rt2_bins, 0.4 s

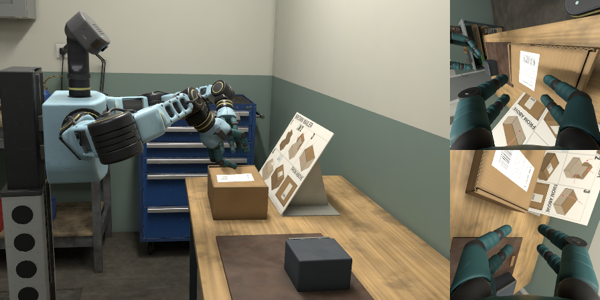R 480 -205 216, 67 22 -71, 67 21 71, 40, tips 18 -28 131, 19 28 131, -19 28 131, -19 -28 131. L 519 37 197, -6 -72 -69, 7 69 -72, 54, tips 18 36 131, 19 -34 131, -19 -34 131, -19 35 131. Base. Camera 145 -1464 538, 23 95 -23, 97 -23 3

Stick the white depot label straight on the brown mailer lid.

0 128 128 128 128 128 128 163 128 128 128 128 128 128 128 128 128 128 128 128 130 175 135 128 128 128 126 128 128 128 128 128 128 128 128 128 128 128 128 128 128 128
